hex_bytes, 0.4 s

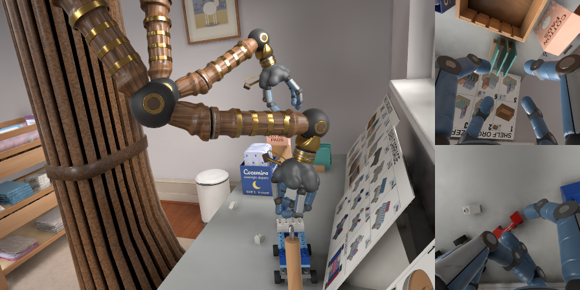R 129 487 815, -35 94 -2, 94 35 6, 0, tips 0 33 119, 50 0 179, 0 -1 159, -50 0 178. L 243 260 1256, 31 95 2, -66 20 73, 80, tips 0 50 179, 50 0 179, 0 -50 179, -50 0 179. Camera 526, -4 29 96, 99 13 0

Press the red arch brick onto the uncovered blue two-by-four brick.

80183C8B47EA8027F8FFF8008008008008008008007EC7F4800800800800800800800800800978800800800800800800800800800800800800
